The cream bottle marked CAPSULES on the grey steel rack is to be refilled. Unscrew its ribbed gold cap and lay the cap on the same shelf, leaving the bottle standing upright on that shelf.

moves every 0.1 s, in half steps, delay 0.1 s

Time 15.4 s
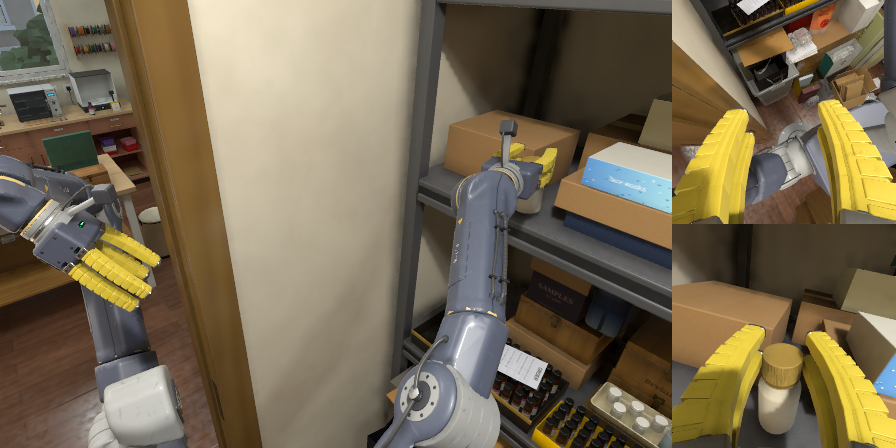C531 R597579454565499576576495435041e532615335 L422604385567574509523491403069e366607450

R491506505505496509500
R494508503
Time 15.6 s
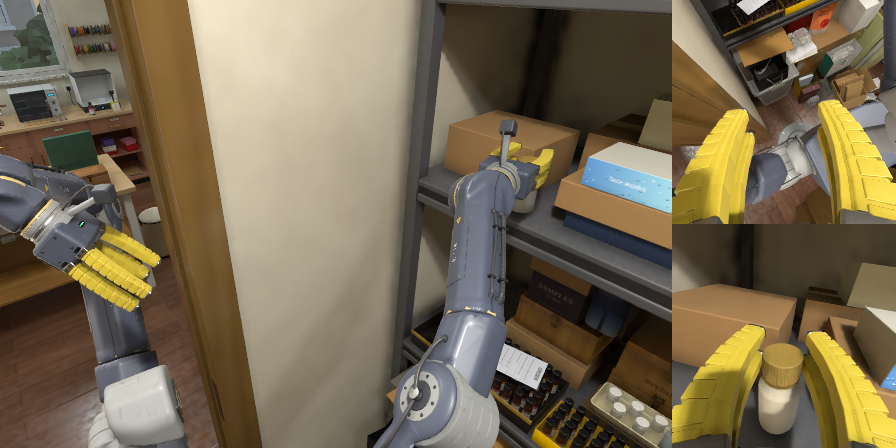C531 R596580454564500577577498436041e532615335 L422604385567574509523491403069e366607450

R498506500
R500504500
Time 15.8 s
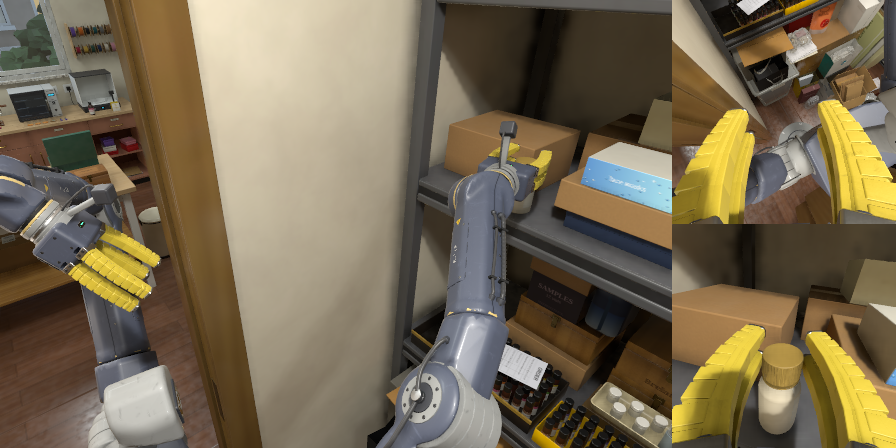C531 R595580454563500577577500437041e532615334 L422604385567574509523491403069e366607450

hold
hold
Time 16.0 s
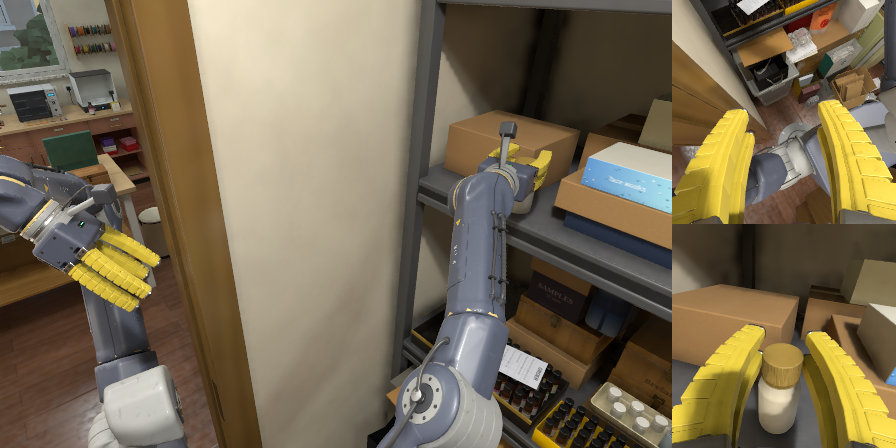C531 R595580454563500577577500437041e532615334 L422604385567574509523491403069e366607450

R500504502500500502529
hold
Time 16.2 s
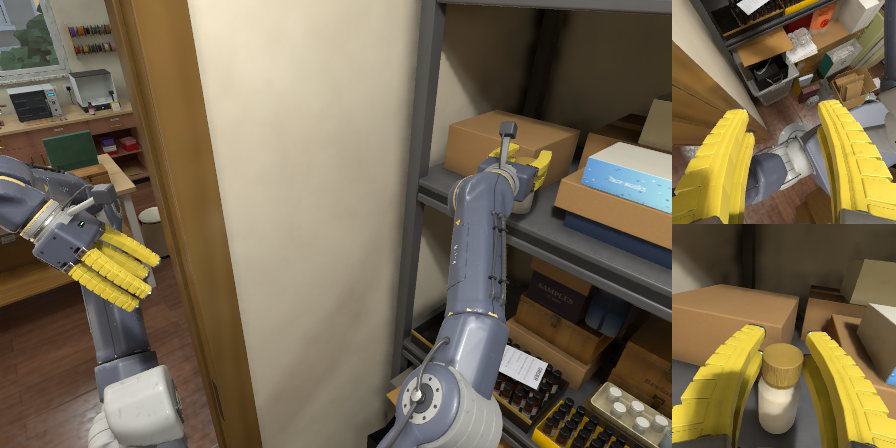C531 R595580454563500577577500437041e532615334 L421604385567574509523491403069e366607450

hold
R500504502498500500500
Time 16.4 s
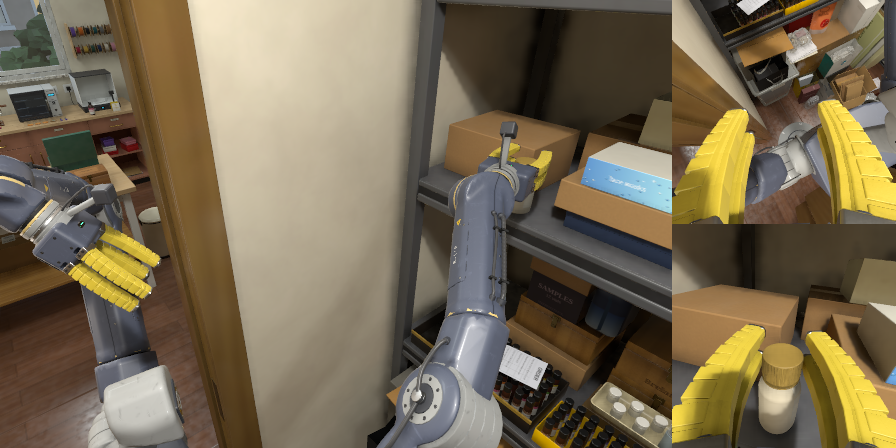C531 R595581454563500577577501437050e532615334 L422604385567574509523491403069e366607450

hold
hold
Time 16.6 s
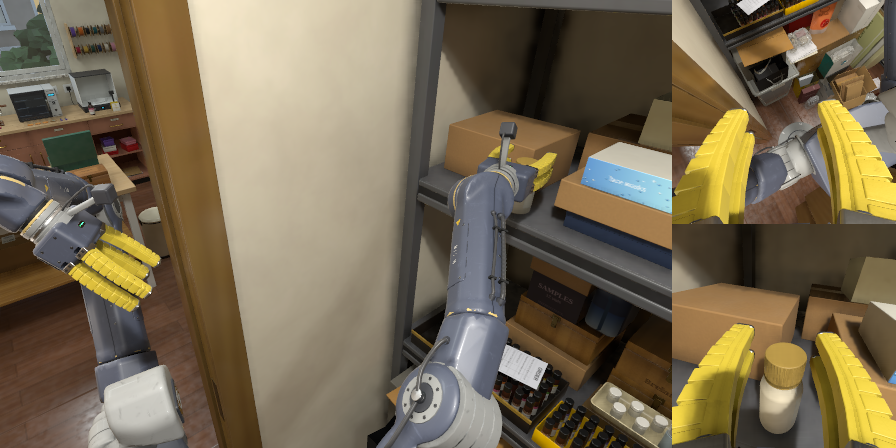C531 R595581455563501577577500437069e532615334 L422604385567574509523491403069e366607450

hold
hold
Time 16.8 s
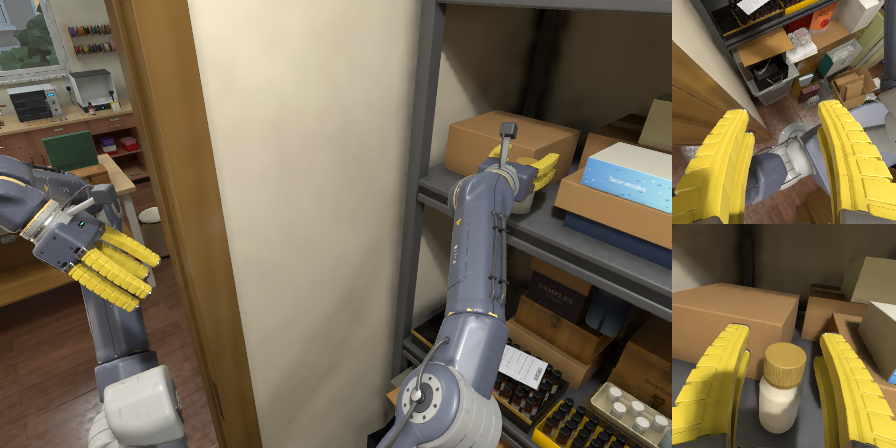C531 R595581454563501577577500437071e532615334 L422604385567574509523491403069e366607450

R500510500
R500528500500498500500
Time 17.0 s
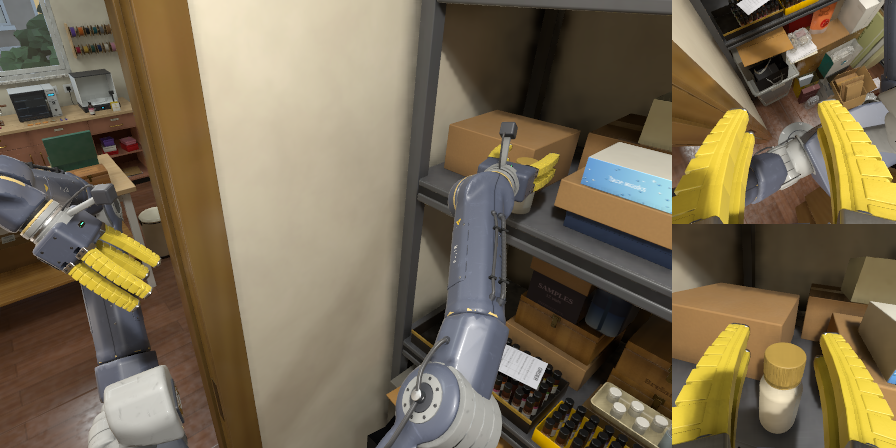C531 R595581454563501577577500437071e532615334 L421604385567574509523491403069e366607450

R502552500
R504574501500496500500
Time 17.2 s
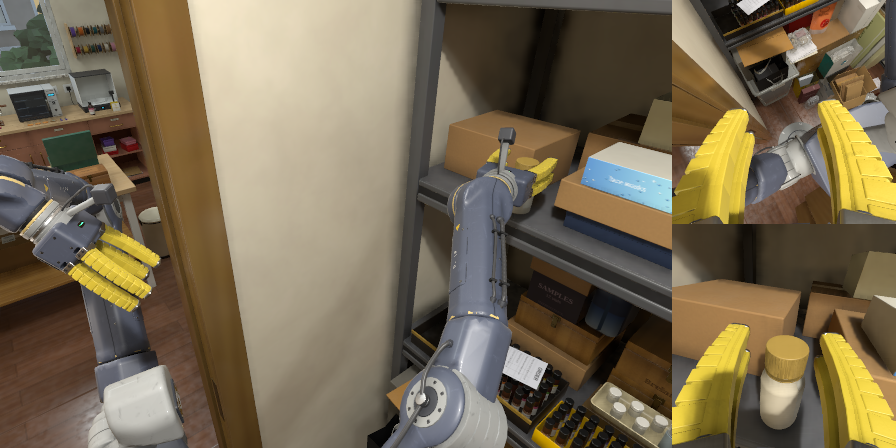C531 R595586454563501578578500437071e535615331 L422604385567574509523491403069e366607450

R501576504500494500500e530508470
R500560502e521508477
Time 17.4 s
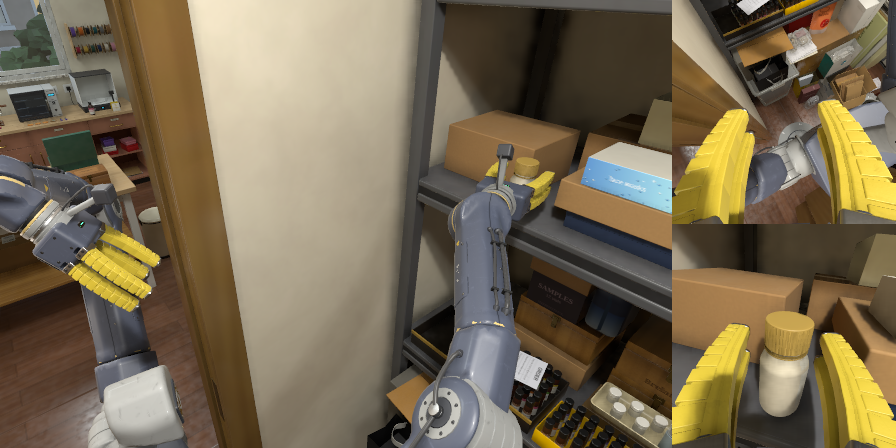C531 R596595455561500579579500439071e538617328 L422604385567574509523491403069e366607450

R500534500500498500500e515506488
Re507504495
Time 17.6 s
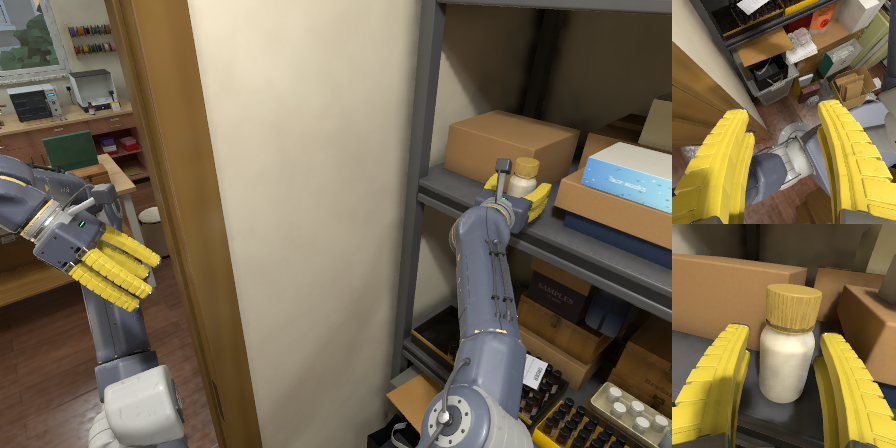C531 R596598455561500579579500439071e539617326 L422604385567574509523491403069e366607450

hold
R500500500500500500500
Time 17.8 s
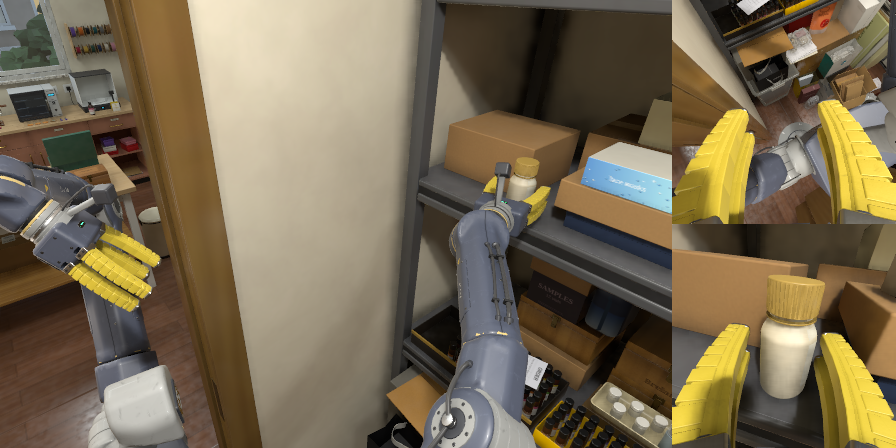C531 R596599455561500580580500439071e540618326 L422604385567574509523491403069e366607450

hold
hold
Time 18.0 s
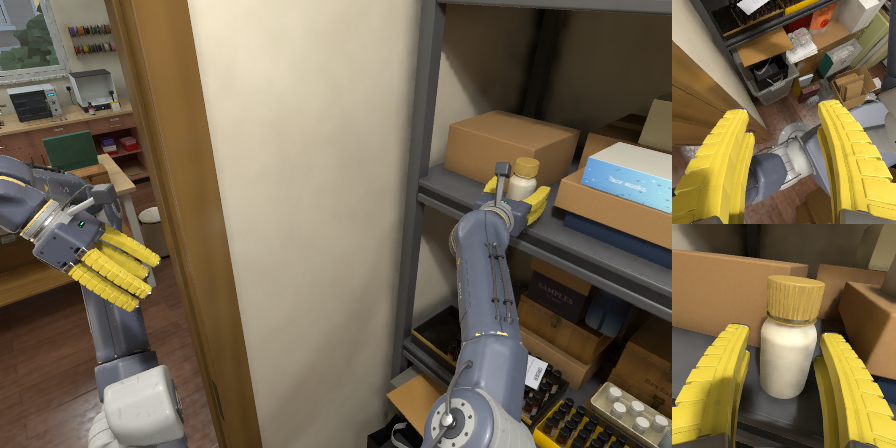C531 R596599455561500580580500439071e540618326 L422604385567574509523491403069e366607450

R500500500500500500460
R500500500500500500460
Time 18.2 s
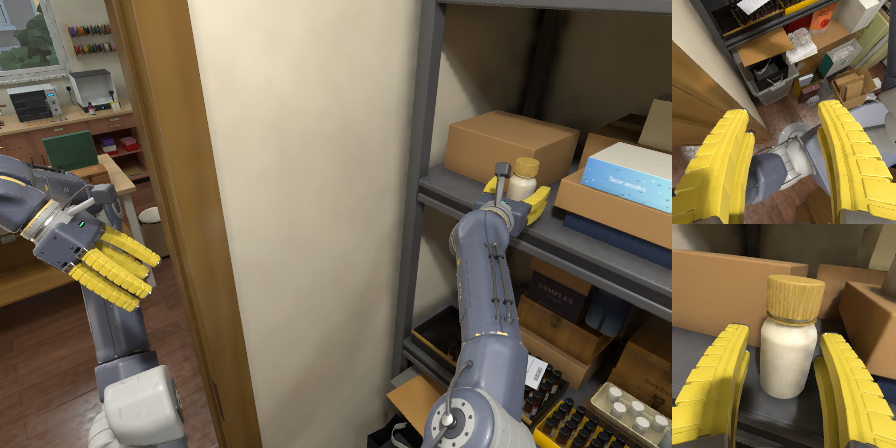C531 R596599455561500580580500439071e540618326 L422604385567574509523491403069e366607450

R500500500500500500460
hold
